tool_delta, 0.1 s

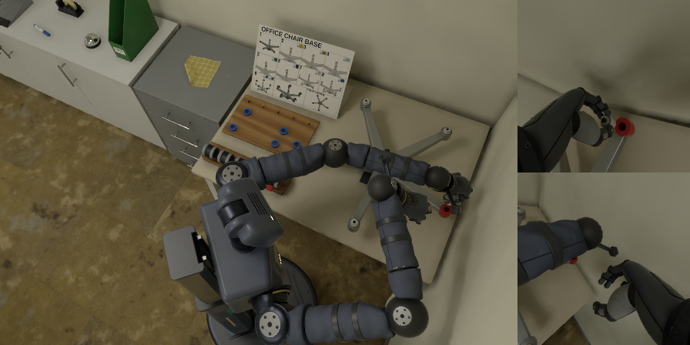R 314 1201 477, 0 100 0, 100 0 -5, 35, tips 15 22 124, 24 72 126, 7 72 126, -10 40 66, -21 39 60. L 510 1371 582, -1 100 0, -97 -1 -26, 18, tips 16 -29 124, 25 -62 126, 6 -64 125, -10 -43 56, -22 -42 51. Base. Camera 2300, -9 88 46, 99 11 0

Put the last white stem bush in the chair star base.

R500500500500500500499t500499500m500500500r500500500l500500500 L502500502500500500485t502482494i497509497m500509496r500500500l501501501 B500500500
